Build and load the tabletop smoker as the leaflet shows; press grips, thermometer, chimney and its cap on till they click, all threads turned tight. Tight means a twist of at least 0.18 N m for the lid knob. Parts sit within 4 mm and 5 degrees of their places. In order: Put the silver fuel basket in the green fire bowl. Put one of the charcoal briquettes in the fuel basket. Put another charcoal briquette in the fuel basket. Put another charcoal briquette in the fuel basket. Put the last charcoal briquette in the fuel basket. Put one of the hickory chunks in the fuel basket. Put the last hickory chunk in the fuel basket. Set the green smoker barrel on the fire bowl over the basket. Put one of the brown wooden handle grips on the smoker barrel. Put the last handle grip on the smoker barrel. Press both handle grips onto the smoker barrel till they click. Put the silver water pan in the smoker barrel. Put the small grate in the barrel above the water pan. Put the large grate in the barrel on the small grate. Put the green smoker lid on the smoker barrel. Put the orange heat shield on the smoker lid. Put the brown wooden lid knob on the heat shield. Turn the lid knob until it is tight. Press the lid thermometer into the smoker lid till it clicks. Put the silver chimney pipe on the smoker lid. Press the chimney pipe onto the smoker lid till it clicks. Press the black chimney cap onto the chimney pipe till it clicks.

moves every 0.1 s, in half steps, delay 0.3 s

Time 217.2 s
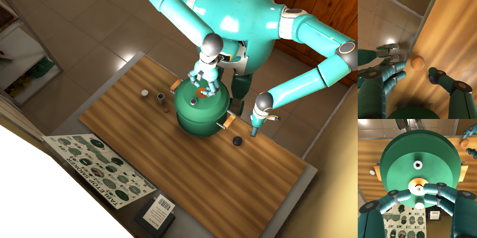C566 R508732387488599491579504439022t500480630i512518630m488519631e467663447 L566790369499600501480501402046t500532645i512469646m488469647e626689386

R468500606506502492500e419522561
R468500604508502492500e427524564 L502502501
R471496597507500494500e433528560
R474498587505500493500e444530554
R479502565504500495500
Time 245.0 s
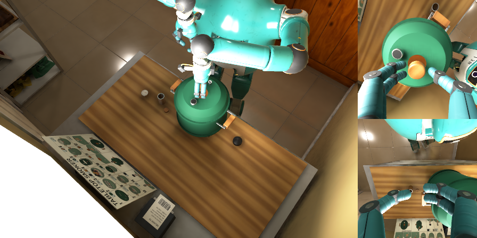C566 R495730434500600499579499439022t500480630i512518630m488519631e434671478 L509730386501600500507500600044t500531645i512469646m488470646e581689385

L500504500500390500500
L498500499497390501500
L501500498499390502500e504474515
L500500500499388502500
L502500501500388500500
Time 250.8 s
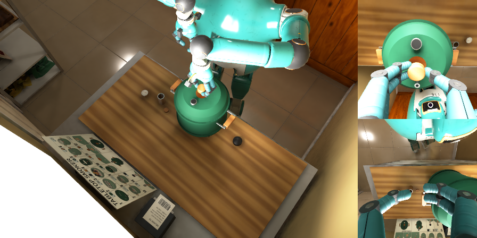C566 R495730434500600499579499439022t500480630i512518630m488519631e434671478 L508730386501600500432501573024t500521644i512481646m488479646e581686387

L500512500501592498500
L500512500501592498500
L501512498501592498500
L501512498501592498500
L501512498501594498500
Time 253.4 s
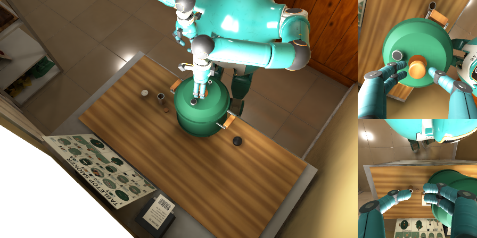C566 R495730434500600498579499439022t500480630i512518630m488519631e434670478 L509730386501600500515499599044t500531645i512470646m488471646e582687387

L500500500500392500500e504476515
L500502500500390500500
L500500500500390500500
L500500500500390500500
L500500500500390500500
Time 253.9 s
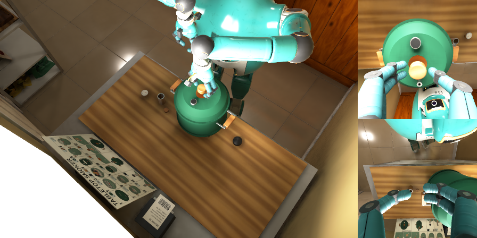C566 R495730434500600499579499439022t500480630i512518630m488519631e434671478 L509730386501600500424500565044t500531645i512470646m488470646e583680390

L500500500498392499500
L500502500498392499500
L500502500500390500500
L500500500499390502500
L500500500500390500500t500497500i500504500m500504500
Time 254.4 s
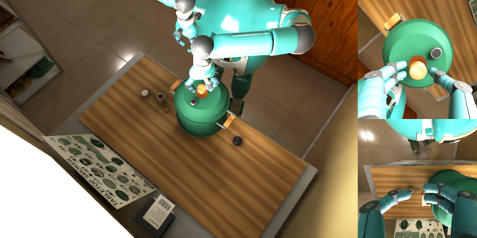C566 R495730434500600499579499439022t500480630i512518630m488519631e434671478 L509730386501600500405501468044t500531645i512470646m488470646e583675394

L499500502500392500500t500496500i500505500e493474525
L500500500498392499500m500504500
L500500500498390499500t500496500i500505500m500504500
L500502500500398500500t500496500i500505500m500504500
L500500500500436500500m500504500
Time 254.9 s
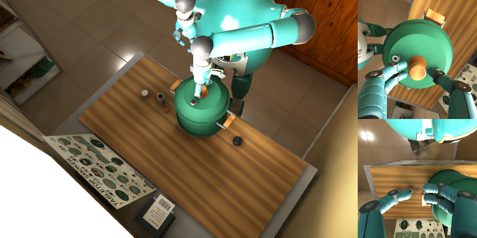C566 R495730434500600499579499439022t500480630i512518630m488519631e434671478 L509730386501600501477501403039t500529645i512473646m488472646e582669400

L500500500500476500500t500496500i500504500m500504500
Lt500501500i500505500m500504500
Li500499500m500504500
Lt500488496i500509497m500509497
Lt500473489i500519492m500518493
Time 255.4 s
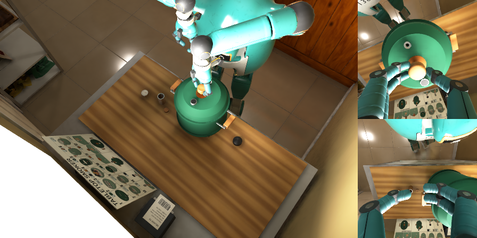C566 R495730434500600499579499439022t500480630i512518630m488519631e434671478 L509730386501600500546500411030t500525645i512478647m488477646e581665404

L501502498500504500500t500471488i500521492m500520492
L501506498500516500500t500476490i500518493m500517493
L500512500500532500500t500475490i500520493m500519493
L502516501500558500500t500474488i500522492m500521492
L502514501501580498500t500470486i500524491m500523491
L503514499501588498500t500467483i500526489m500526489
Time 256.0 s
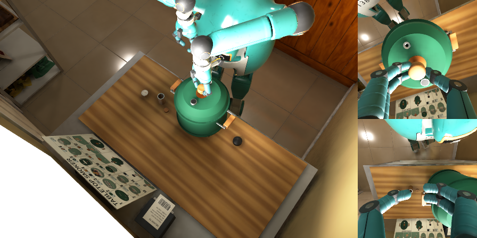C566 R495730434500600499579499439022t500480630i512518630m488519631e434671478 L509730386501600500541500409025t500522644i512480646m488480646e581666404

L503512499503590499500i500527489
L503512499501590498500
L503512499501590498500
L503510499501590498500
L503510499501590498500
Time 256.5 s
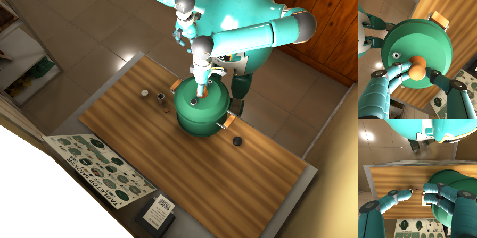C566 R495730434500600499579499439022t500480630i512518630m488519631e434671478 L509730386500600500474500403025t500522644i512481646m488480646e583670398

L505512498501590498500
L505512498501592498500
L503510497501592498500
L503512497501588498500
L503512497500576500500
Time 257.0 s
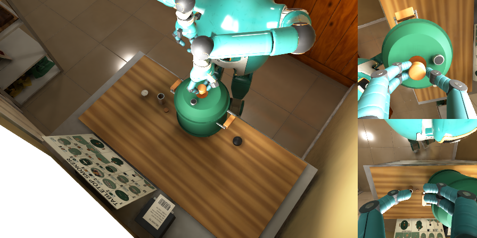C566 R495730434500600499579499439022t500480630i512518630m488519631e434671478 L509730386501600500411501454025t500522644i512481646m488480646e583676393

L502512496500564500500
L502512494501558498500
L502512494501556498500
L502512494501556498500
L502512494501556498500
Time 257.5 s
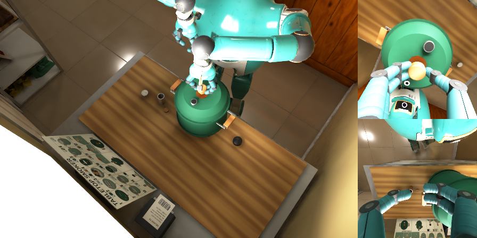C566 R495730434500600499579499439022t500480630i512518630m488519631e434671478 L509731386500600500403500525025t500522644i512481646m488480646e584681389

L501512494501556498500
L501512494501556498500
L501512494498556499500
L501512494498554499500
L501512494501542498500
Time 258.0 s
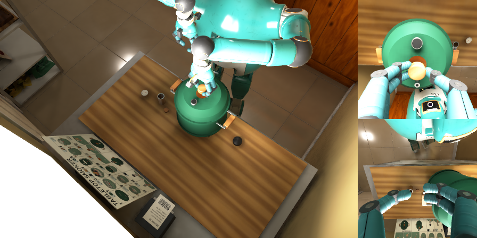C566 R495730434500600499579499439022t500480630i512518630m488519631e434671478 L509731386501600501428500570024t500522644i512481646m488480646e583685387

L501512494501528498500
L499502497500500500500
hold
hold
hold
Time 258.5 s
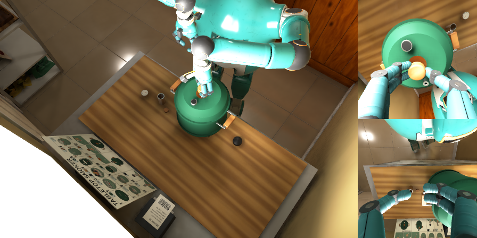C566 R495730434500600499579499439022t500480630i512518630m488519631e434671478 L509731386501600500461500592024t500522644i512481646m488480646e582687386

hold
Lt500469484i500525489m500525489
L499500497t500484494i500513496m500513496
Lt500501500i500500501m500500501
Lt500502500i500498500m500498500
Lt500502500i500497500m500497500
Lt500502500i500496500m500496500
Lt500506500i500491500m500492500
Lt500508501
Lt500506501
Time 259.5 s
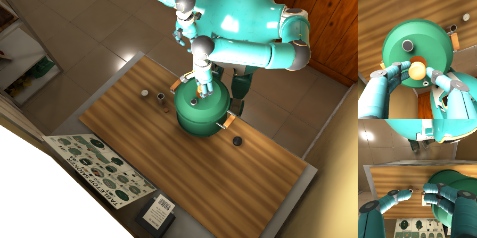C566 R495730434500600499579499439022t500480630i512518630m488519631e434671478 L509730386501600500458500591030t500525645i512479646m488478646e582687386

Lt500502501
Rt500498503i500503503m500502502
Rt500487511i500514511m500513510 Lt500499500m500499500
Rt500469517i500534518m500534517
Rt500457514i500543514m500543514
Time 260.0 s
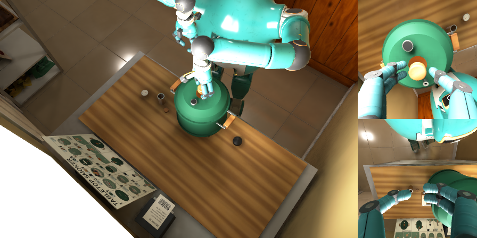C566 R495730434500600499579499439022t500480630i512519630m488519631e434671478 L509730386500600500458500591045t500533646i512470647m488470646e582687386

Rt500459505i500538506m500538506
Rt500472499
Ri500514498m500514498
hold
Ri500504499
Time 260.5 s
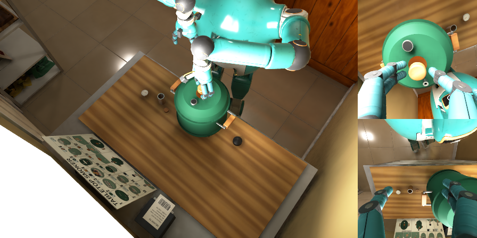C566 R495730434500600499579499439114t500434647i512564648m488564648e434671478 L509730386501600500458500591045t500532646i512470647m488470646e582687386

R486500498500502500500t500509500i500491500m500491500 L500486500
R460500492500506500500t500513500i500488500m500488500 L500464500
R432500486500512500500i500489500m500489500 L509450493
R409500483500514500500t500509499i500490499m500490499 L527452483
R398500480500516500500t500507500i500490500m500489500 L552466470
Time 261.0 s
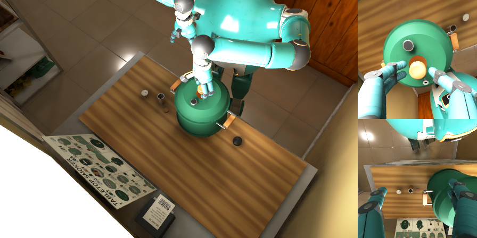C566 R493730434500600499578499438122t500430646i512569647m488569647e434671478 L509728385501600500458500591045t500532646i512470647m488470646e582687387

R396502479499516502500t500506500i500489500m500489500e472536540 L575484458e570482495
R402512480499516502500t500506500i500489500m500488500e479530534 L588502448e582488492
R408528480499518502500t500506500i500489500m500489500 L590508447e581502489
R422554484502520501500t500507500i500489500m500489500 L585524449e578518486
R442578488499518502500t500508500i500488500m500488500 L580538452501500498500
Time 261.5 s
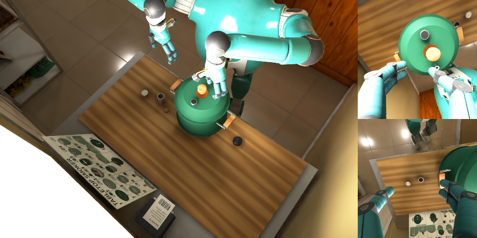C566 R467731429500600499569499428092t500443646i512552647m488552647e425681488 L521719378500600500458500591045t500532646i512470647m488470646e591682387

R459596493499518502500t500509500i500488500m500488500 L573558457
R471600496500516500500t500509500i500495500m500495500 L563572466
R474600495500516500500t500509500i500495500m500495500 L549578471
R474600495499516502500t500509500 L541578476
R474602495499516502500t500501500 L532568481
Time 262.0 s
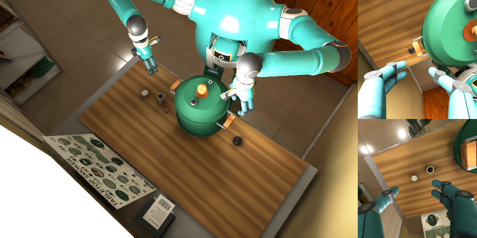C566 R450750425500600499555499417064t500454646i512536647m488535647e420690493 L543729365500600501458500591045t500532646i512470647m488470646e612687384

R474602495500516500500t500504499i500494499m500495499e494516484 L526554485
R476594496498516499500t500501500i500499500m500499500e495516481 L516536489
R478582495498514499500t500505499i500498499m500498499e495514481 L506516496
R482568497500510500500t500503500i500502500m500502500
R486550498500508500500i500499500m500499500
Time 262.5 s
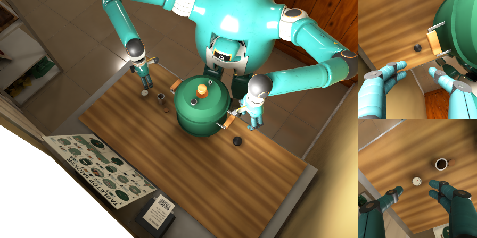C566 R443777424499600500542500409051t500462645i512531647m488531647e417697490 L552747360501600501458500591045t500532646i512470647m488470646e623696382

R491532501t500502500i500502500m500502500
Ri500501500
R501502498
hold
R500500500
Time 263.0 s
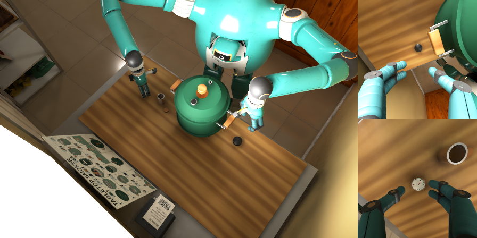C566 R439791423500600500535500406048t500466645i512531646m488531646e416700486 L553748360501600501458500591045t500532646i512470647m488470646e624697382

R500508500
R498522499
R498532499
R498534499 L500500500
R498526499t500504500i500495500m500495500
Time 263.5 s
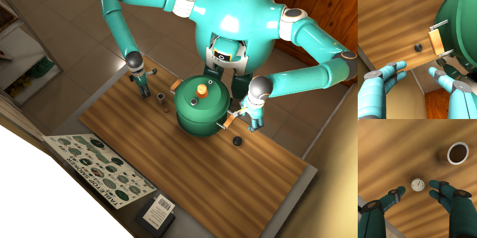C566 R439793423499600499535500406048t500467645i512532646m488532646e416700485 L553748360501600501458500591045t500532646i512470647m488470646e624697382

R501514498
R500504500t500504500
Rt500504500i500495500m500496500
Rt500504500i500495500m500496500
Rt500504500m500496500
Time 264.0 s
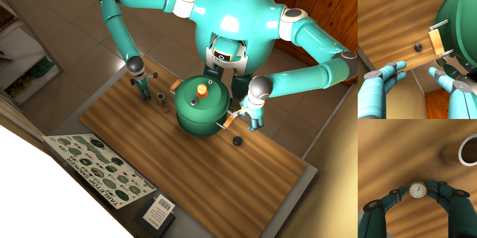C566 R439799423499600500535500406041t500470645i512528646m488528646e416702482 L553748360501600501458500591045t500532646i512470647m488470646e624697382

Rt500504500i500496500m500496500
Rt500504500i500495500m500496500
Rt500504500m500496500
Rt500505499i500496499m500496499
Rt500519493i500486495m500486496
R500488500t500531485i500476490m500477491
R501464498t500535481i500473488m500473488
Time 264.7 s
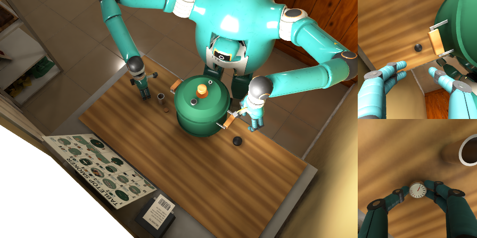C566 R439799423499600499535500406030t500475646i512522647m488522647e416702482 L553748360501600501458500591045t500532646i512470647m488470646e624697382

R508438497i500472488m500472488
R518420495e505474518
R525412491t500533483e509472515
R529406488e512472507
R531404489e513470501
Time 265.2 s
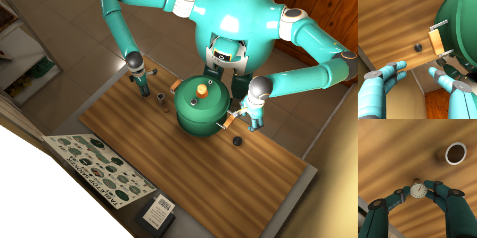C566 R440790422499600499535499406025t500479644i512521646m488522646e416701485 L553748360501600501458500591045t500532646i512470647m488470646e624697382

R532402487
R532400487
R533402488
R534402486
R537404485
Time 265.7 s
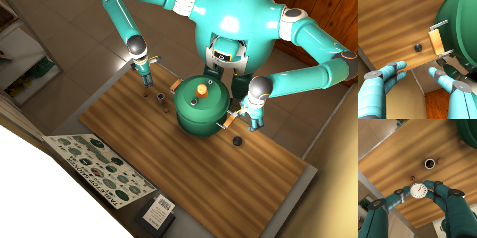C566 R448763419500600499535499406025t500479644i512521646m488522646e419693487 L553748360501600501458500591045t500532646i512470647m488470646e624697382

R542408483e527456477
R552414481
R564422478
R572434474500498500500
R581448469
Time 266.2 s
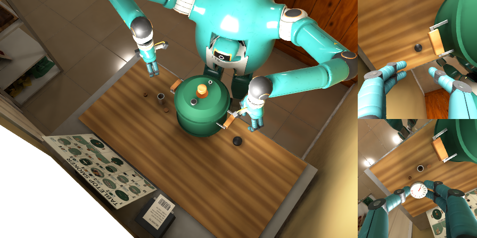C566 R459737416500600499535499406025t500479644i512521646m488522646e424684483 L553748360501600501458500591045t500532646i512470647m488470646e624697382

R590462469e554458445
R595474467e559460445
R597486466500500500500e561470439
R599496467e563476440 Le499494502
R597502466e565482441
